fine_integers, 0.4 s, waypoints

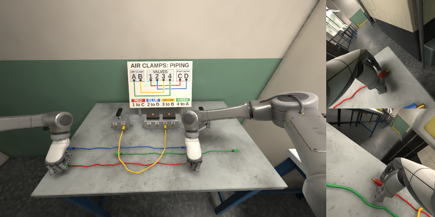R 410 -154 10, 0 0 -100, -100 0 0, 13, tips 16 30 122, 18 72 123, 7 47 80, -11 44 71. L 411 470 10, 0 0 -100, 100 0 0, 14, tips 16 -30 122, 18 -72 123, 7 -47 80, -11 -44 71. Base. Camera 142 0 579, 78 -2 -63, -2 -100 0
41040,-15394,1020,-22161,22260,-10,1345,1625,2975,12218,1761,7213,12347,692,4667,7967,-1112,4371,7090,41083,47049,1002,22196,22162,16,1400,1627,-2954,12169,1784,-7238,12331,663,-4708,7986,-1118,-4389,7103,0,0,0

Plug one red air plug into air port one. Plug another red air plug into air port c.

41034,-15422,-242,-22126,22251,44,1380,1611,2928,12238,1758,7224,12357,690,4719,7916,-1114,4366,7066,41070,47012,-329,22157,22200,40,1302,1627,-3098,12205,1795,-7094,12271,659,-4720,7970,-1116,-4355,7033,-2,0,0
